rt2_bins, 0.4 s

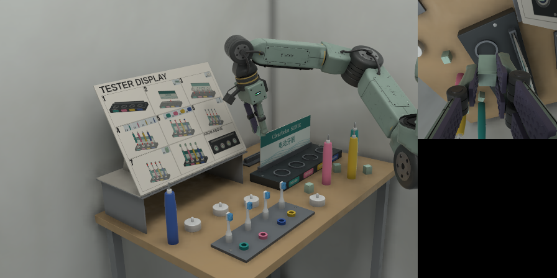R 688 19 1050, -8 -29 -95, 92 -39 4, 18. Base. Camera -83 1053 1442, 66 -69 -31, -73 -68 -4

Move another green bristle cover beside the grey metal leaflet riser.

0 127 146 127 123 128 186 255 128 128 128
